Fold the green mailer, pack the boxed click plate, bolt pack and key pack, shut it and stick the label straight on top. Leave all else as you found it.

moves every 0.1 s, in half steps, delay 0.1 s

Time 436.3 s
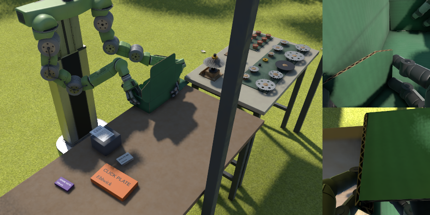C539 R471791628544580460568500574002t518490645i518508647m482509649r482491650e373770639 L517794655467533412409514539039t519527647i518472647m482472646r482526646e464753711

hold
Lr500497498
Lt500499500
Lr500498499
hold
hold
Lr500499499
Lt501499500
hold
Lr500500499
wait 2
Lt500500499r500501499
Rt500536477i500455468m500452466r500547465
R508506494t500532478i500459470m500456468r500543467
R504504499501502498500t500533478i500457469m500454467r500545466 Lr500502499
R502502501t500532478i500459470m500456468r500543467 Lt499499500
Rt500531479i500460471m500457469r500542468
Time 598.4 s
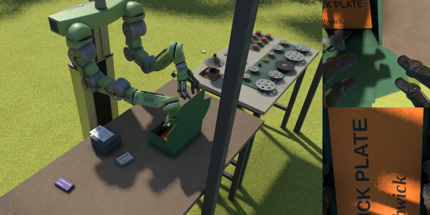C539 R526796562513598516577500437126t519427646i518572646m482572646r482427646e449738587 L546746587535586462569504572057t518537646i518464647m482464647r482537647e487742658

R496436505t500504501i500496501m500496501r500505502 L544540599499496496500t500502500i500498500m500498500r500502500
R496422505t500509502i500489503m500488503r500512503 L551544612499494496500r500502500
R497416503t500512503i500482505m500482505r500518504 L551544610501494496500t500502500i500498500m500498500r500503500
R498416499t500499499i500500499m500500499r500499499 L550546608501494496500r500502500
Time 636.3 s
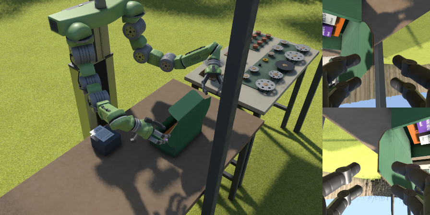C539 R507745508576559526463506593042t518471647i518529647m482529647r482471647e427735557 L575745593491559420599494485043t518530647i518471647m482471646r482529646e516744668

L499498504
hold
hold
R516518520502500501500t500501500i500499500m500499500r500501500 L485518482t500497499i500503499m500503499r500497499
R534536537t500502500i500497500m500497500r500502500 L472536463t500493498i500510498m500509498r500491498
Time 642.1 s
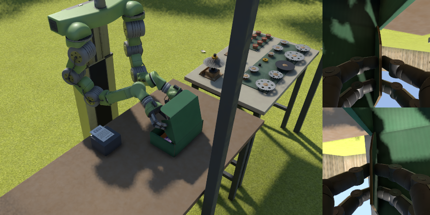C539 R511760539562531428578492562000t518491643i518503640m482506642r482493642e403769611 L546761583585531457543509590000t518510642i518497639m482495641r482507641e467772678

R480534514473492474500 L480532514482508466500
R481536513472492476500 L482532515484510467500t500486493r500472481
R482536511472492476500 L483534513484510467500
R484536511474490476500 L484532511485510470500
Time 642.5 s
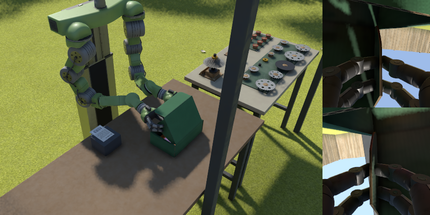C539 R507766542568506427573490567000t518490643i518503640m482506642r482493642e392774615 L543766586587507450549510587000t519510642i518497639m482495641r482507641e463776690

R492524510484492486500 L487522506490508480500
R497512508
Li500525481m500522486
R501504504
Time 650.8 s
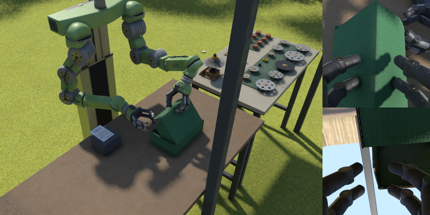C539 R488770558574499432567485573034t518475646i518525647m482524646r482475646e368772621 L522754567466585459423500563042t519530645i518473645m482468646r482532646e497728648

R492492506556512472500t500506498i500490497m500492498r500510497 L496520507474500470500
R492492506556512472500t500502500i500497500m500498500r500502500 L493522508475500468500
R489492507556512472500t500499501i500502501m500501501r500499501 L490526511475500468500
R487492506556512472500t500498501i500504501 L485530512475500468500
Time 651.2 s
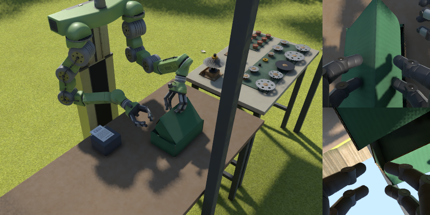C539 R486769559569513429565446553027t518478646i518520646m482521646r482479646e368772618 L522757568485582444426528561041t519530645i518474645m482471645r482531645e489742656

R488492504555512474500 L482538515474500470500
R490492505555512474500t500501500m500500501 L480544516474500470500
R490490503555512474500m500499500 L482548517476500471500
R490492503556512472500t500502500i500497500m500496499r500504499 L482550515476500471500
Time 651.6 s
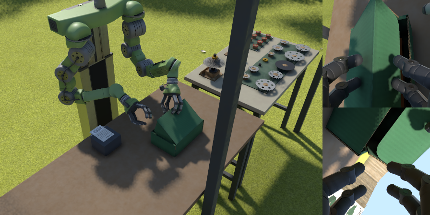C539 R484768560567526430557422525029t518477647i518522646m482523647r482477647e369771618 L519764570500573432433550555041t519530645i518474645m482471645r482530645e481753665

R489492502556512472500t500501500i500499501m500499500r500501500 L485550514477500473500
R488494504555512474500i500499500r500501500 L488540511482500479500
R489492502555512474500
R493494502543508479500
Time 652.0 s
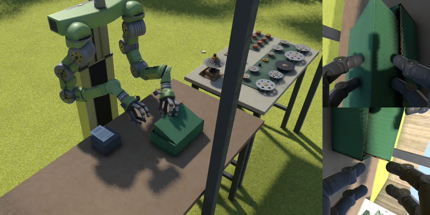C539 R482767561568539438541410487026t518479647i518521647m482521647r482479647e371771621 L516772572511563423442567547041t519530645i518474645m482469646r482530645e471764678

R497496501523504489500
hold
L500502500
hold
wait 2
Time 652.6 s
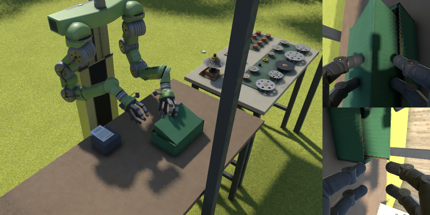C539 R481767561569543442533410472026t518479647i518521646m482522647r482479647e372770623 L516772572511563423442567546041t519530645i518474645m482469646r482530645e470764679

R500500500
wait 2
R500500500 L500500500503500503500i500499500r500498500
L497500501508502509500t500501501i500497501m500501501r500499501
L497498503512502515500t500504501i500493501m500498501r500503501
R500500500 L494496504513500517500t500504501i500493501m500497501r500504501e518488477
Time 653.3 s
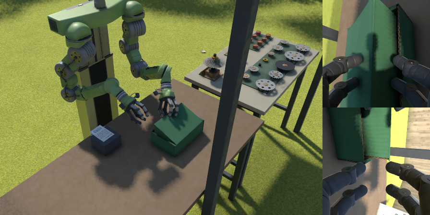C539 R481767561569544442534410472026t518479647i518521646m482522647r482479647e372770623 L516772573507567426439562550045t519531646i518471646m482467646r482531646e472762677

L494496504513500517500t500506500i500492500m500495500r500507500
L495496503514500515500t500504500r500505500
L495496503514502515500t500505500i500494500m500496500r500505500
L495494503513502517500m500496500
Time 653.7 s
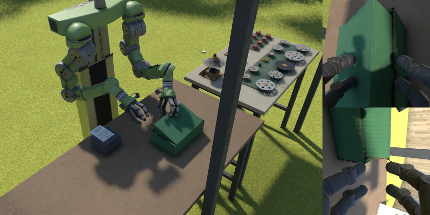C539 R481767561569544442534410472026t518479647i518521646m482522647r482479647e372770623 L515771573500573432434551554057t519537646i518464646m482462646r482537646e474760673

L494498504512500515500t500505500i500494500m500495500r500505500
L494502504509500510500i500496500m500496500
L494508506506500506500
L494512506504500508500
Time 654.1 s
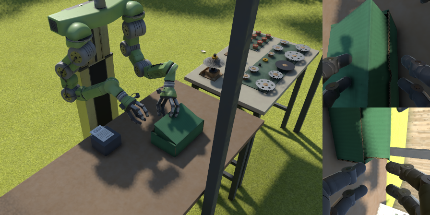C539 R481767561569544442534410472026t518479647i518521646m482522647r482479647e372770623 L513771574493578437430541558068t519542646i518458646m482454646r482541646e477756670

L494514504504500508500t500503500i500497500m500499500r500503500
L496514505504500506500m500501500
L496514505505500504500
L494514504504500506500m500503500
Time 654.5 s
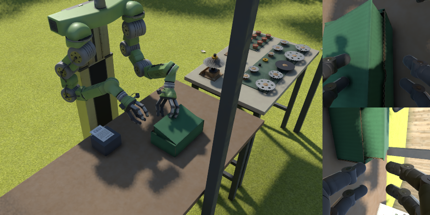C539 R481767561569544442534410472026t518479647i518521646m482522647r482479647e372770623 L512773575491579439428537559072t519544646i518456646m482452646r482544646e477756670

L495512503504500506500m500504501
L497512503m500506501
L497514503503500503500m500507501
L497516503
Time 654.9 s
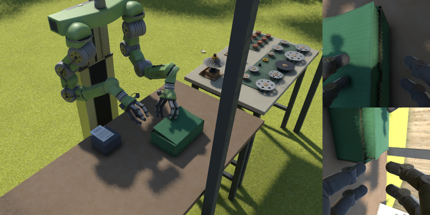C539 R481767561569544442534410472026t518479647i518521646m482522647r482479647e372770623 L512776576488580441427534560073t519545646i518456646m482451647r482544646e477756669

L497514503503500503500m500508500
L497514503m500508500
L497512503501500503500m500509500
L497512503
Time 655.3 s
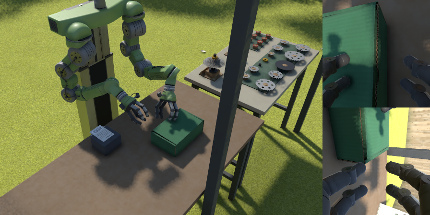C539 R481767561569544442534410472026t518479647i518521646m482522647r482479647e372770623 L511779576487581442427532560073t519545646i518456646m482455647r482544646e477757670

L497512501m500507500
L497512501
L497510501m500506500
hold
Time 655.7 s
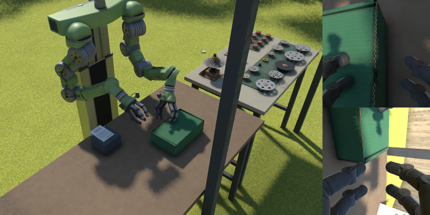C539 R481767561569543442533410472026t518479647i518521646m482522647r482479647e372770623 L511780576488580442427532560073t519545646i518456646m482456646r482544646e477758670

hold
L507486504504500506500t500498500i500502500r500498500
L514464509506500506500t500497500i500504500m500506500r500496500
L520446511504500506500t500491500i500513499m500511499r500487499
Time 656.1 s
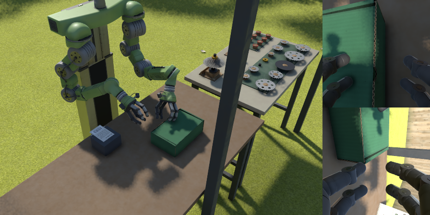C539 R481767561569544442534410472026t518479647i518521646m482522647r482479647e372770623 L513777577486581443426530561070t519543646i518457646m482460647r482543646e478755669

L520446511504500506500t500488499i500517498m500514498r500483498
L523456508504500506500t500499500i500501500m500501500r500499500
L528468503507500504500t500498501i500500501m500500501r500500501
L532480500507500504500t500497501i500503501m500502501r500497501
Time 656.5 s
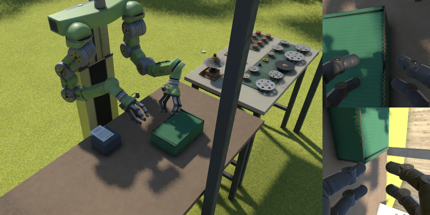C539 R481767561569543442533410472026t518479647i518521646m482522647r482479647e372770623 L517768578483583446425525562056t519537646i518466646m482467646r482534646e483749665

L535488497507500504500t500491499i500512498m500512498r500488498
L535492497508500503500t500497500i500503500m500503500r500497500
L535490497508500503500t500498500i500502500m500502500r500498500
L535490497508498503500t500493499i500507499m500507499r500492499
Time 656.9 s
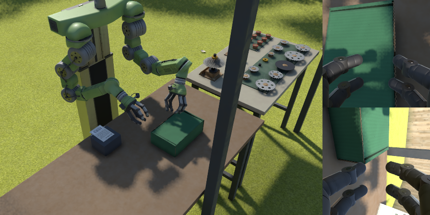C539 R481767561569544442534410472026t518479647i518521646m482522647r482479647e372770623 L525766577480585451425519563043t519531646i518472646m482473646r482528646e489744660

L535492497508498503500t500495500i500503501m500503501r500497501
L535492497508500503500t500496500i500502501r500498501
L535490497506500502500t500498500i500503500m500503500r500497500
L535490497506498502500t500492498i500512496m500513496r500487496
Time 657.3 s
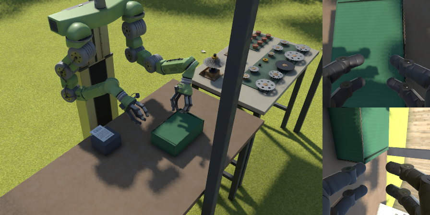C539 R481767561569544442534410472026t518479647i518521646m482522647r482479647e372770623 L532765577478587455424514564033t519525646i518476646m482476647r482523646e495739656

L535490497508498503500t500497500i500504500m500504500r500496500
L535492497508500503500t500497501i500502501m500501501r500499501
L533492496508500503500t500499501i500500502m500500502r500500502
L533492496508498503500t500497501i500503501m500502501
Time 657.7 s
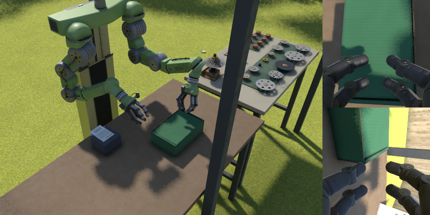C539 R481767561569544442534410472026t518479647i518521646m482522647r482479647e372770623 L539764576477588459424509564023t519521646i518481646m482482646r482518646e500734653

L535490497508498503500t500496500i500504500m500504500r500496500
L535490497506500502500t500496500i500504500m500504500r500496500
L535490497506500502500t500495500i500504500m500505500r500496500
L535490497508498503500t500496500i500504500m500505500r500496500
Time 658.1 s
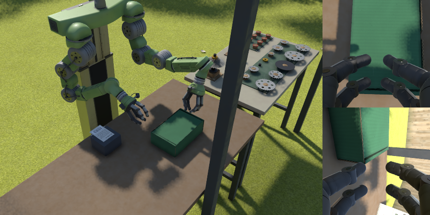C539 R481767561569544442534410472026t518479647i518521646m482522647r482479647e372770623 L546762575475590464423504564015t519516646i518485646m482486646r482514646e507728648

L533490496508498503500t500496500i500504500r500496500
L520494498504500501500t500498499i500503499m500504499r500496499
Lt500493497i500510496m500511496r500489496
Lt500499500i500502500m500502500r500498500
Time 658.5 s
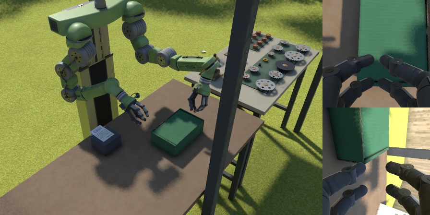C539 R481767561569544442534410472026t518479647i518521646m482522647r482479647e372770623 L552761574473591468423500564003t519510645i518491645m482492645r482508645e512722645

Lt500495498i500508497m500508497r500492497
Lt500501502i500496502m500497501r500503501
Lm500497501r500503501 B495497500
B486491500
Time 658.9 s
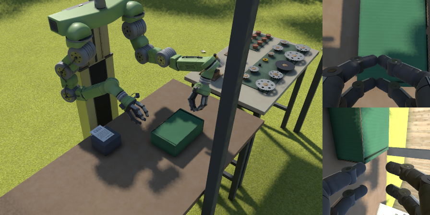C539 R481767561569544442534410472026t518479647i518521646m482522647r482479647e372770623 L551761574473591467423500564000t519509646i518493645m482493646r482508646e512722645

B476483500
B467477500
B458471500
B451467500
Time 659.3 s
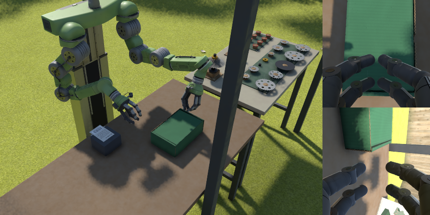C539 R466767562569544442534410472026t518479647i518521646m482522647r482479647e356770625 L536761576473591467423500564004t519510647i518490646m482491646r482510646e496722646

B446464501
B444462501
B443461501
B444462500
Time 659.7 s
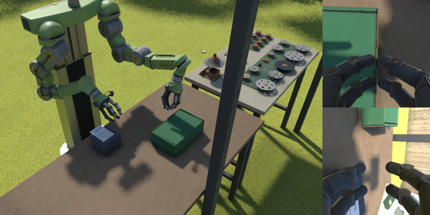C539 R442767565569543442534410472026t518479647i518521646m482522647r482479647e336770627 L512761579473591467423500564004t519510647i518490646m482491646r482510646e476722649

B446464500
B450467500
B456471500
B465476500
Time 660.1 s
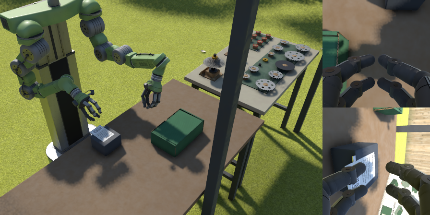C539 R415767567569543442533410472026t518479647i518521646m482522647r482479647e309770629 L485761581474591467423500564004t519510647i518490646m482491646r482510646e449722651

B474482500
B484489501
hold
hold
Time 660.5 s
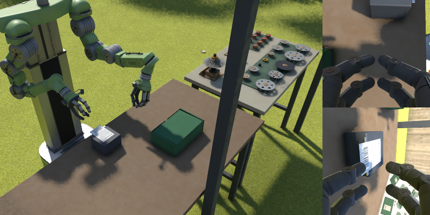C539 R403767569569543442533410472026t518479647i518521646m482522647r482479647e295770631 L473760582474591467423501563004t519510647i518490646m482491646r482510646e435722653

hold
hold
hold
hold
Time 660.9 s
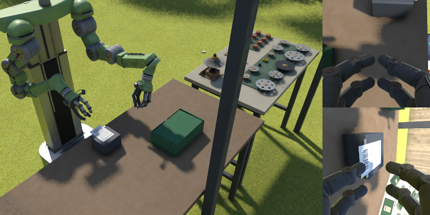C539 R405767568569544442534410472026t518479647i518521646m482522647r482479647e295770631 L475761582473591467423500563004t519510647i518490646m482491646r482510646e435722653

hold
hold
hold
hold
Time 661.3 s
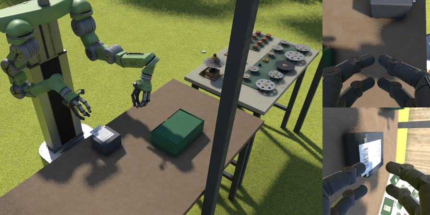C539 R404767568569544442534410472026t518479647i518521646m482522647r482479647e295770631 L475761582473591467423500563004t519510647i518490646m482491646r482510646e435722653

R500504500
R508526494494500494500
R518552485489500488500
R525564481489500484500
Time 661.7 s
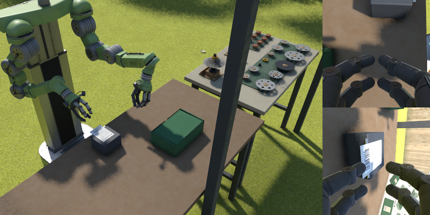C539 R406772567571539441530408476026t518479647i518521646m482522647r482479647e294771631 L475761582473591467423500563004t519510647i518490646m482491646r482510646e435722653

R526560479489500484500t500503500i500498500m500497500r500503500
R529544478488500485500t500503499i500496499m500495498r500505498
R532528475489500488500t500506498i500491498m500490497r500510497
R532518475491500489500t500503500i500497500m500497500r500503500
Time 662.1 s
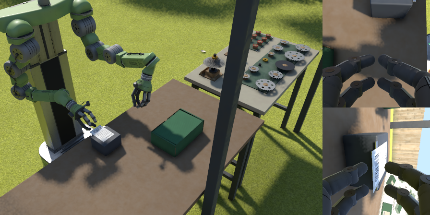C539 R412781562574528438521404482021t518481646i518519646m482518646r482482646e295773632 L475761582473591467423500563004t519510647i518490646m482491646r482510646e435722653

R527514477491500490500t500502500i500498500m500497500r500502500
R515508486t500499501i500501501m500502501r500498501
R505502497499500497500t500501500i500497500m500497500r500502500
Rt500506498i500491497m500491497r500509497
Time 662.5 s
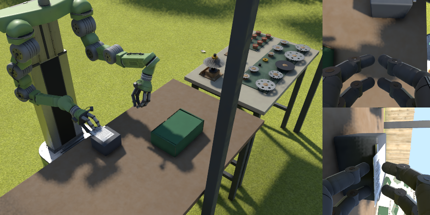C539 R417783558575521437516402487016t518484646i518516646m482515646r482485646e300776631 L475761582473591467423500563004t519510647i518490646m482491646r482510646e435722653

Rt500501500i500499500m500499500r500501500
R497498501t500504499i500495498m500495498r500505498
Rt500501501i500500502m500500502r500499502
Rt500502501r500501502
Rt500502501i500499502m500499502
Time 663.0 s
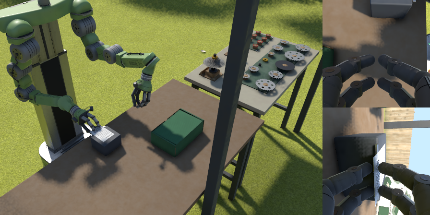C539 R417783558575521437516402487006t518488645i518510645m482510645r482490645e300776631 L475761582473591467423500563004t519510647i518490646m482491646r482510646e435722653

Rt500503501i500497501m500496501r500503501
Rt500504500i500496500m500495500r500505500
Rt500504500i500495500m500495500r500505500
Rt500505500i500496500m500499500r500505500
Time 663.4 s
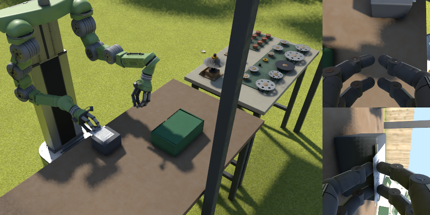C539 R417783558575521437516402486000t518492646i518508647m482507647r482492647e300775631 L475761582473591467423500563004t519510647i518490646m482491646r482510646e435722653

Rt500503499i500495498m500493497r500506498
Rt500507496i500488494m500487493r500511494
Rt500510494i500483491m500481490r500516491
Rm500483491
